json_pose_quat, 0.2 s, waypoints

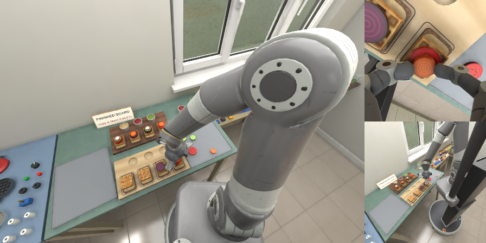R 304 200 66, 4 -1 -100, 89 -44 4, 26, tips 0 -27 158, 30 110 168, 0 22 160, -30 117 163. Base. Camera 15 160 778, 61 2 -79, 4 -100 0
{"arm": {"position": [0.304, 0.200, 0.066], "rotation": [0.016, 0.850, 0.527, 0.012], "gripper": 0.026, "thumb": [0.000, -0.027, 0.158], "index": [0.030, 0.110, 0.168], "middle": [0.000, 0.022, 0.160], "ring": [-0.030, 0.117, 0.163]}, "base": [0.000, 0.000, 0.000]}

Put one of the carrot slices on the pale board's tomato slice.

{"arm": {"rotation": [0.014, 0.852, 0.523, 0.010], "gripper": 0.036, "thumb": [0.000, -0.030, 0.158], "index": [0.030, 0.116, 0.164], "middle": [0.000, 0.028, 0.160], "ring": [-0.030, 0.120, 0.160]}}
